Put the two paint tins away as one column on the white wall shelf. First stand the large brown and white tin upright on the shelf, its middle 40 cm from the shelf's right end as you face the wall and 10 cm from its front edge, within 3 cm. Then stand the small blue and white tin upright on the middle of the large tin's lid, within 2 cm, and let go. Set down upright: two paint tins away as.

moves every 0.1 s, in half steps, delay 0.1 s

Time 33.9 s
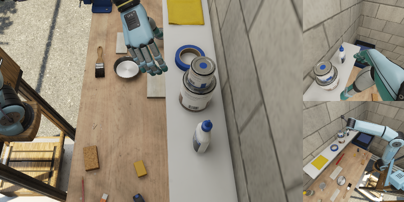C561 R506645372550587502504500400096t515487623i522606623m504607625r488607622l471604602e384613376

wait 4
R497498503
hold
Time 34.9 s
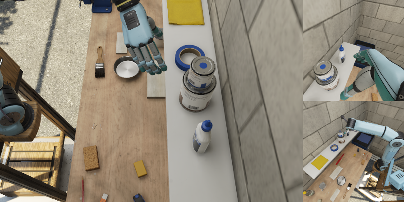C561 R506645372550587502504500400096t515487623i522606623m504607625r488607622l471604602e384613376

hold
hold
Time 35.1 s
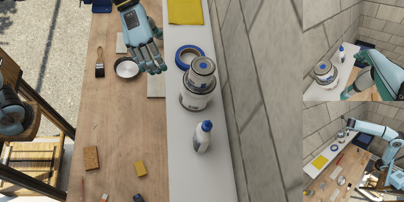C561 R506645372550587502504500400096t515487623i522606623m504607625r488607622l471604602e384613376

hold
hold
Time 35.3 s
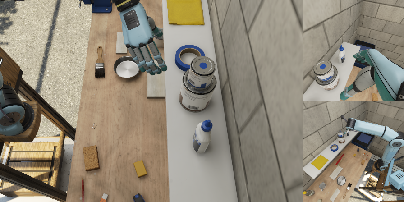C561 R506645372550587502504500400096t515487623i522606623m504607625r488607622l471604602e384613376

done
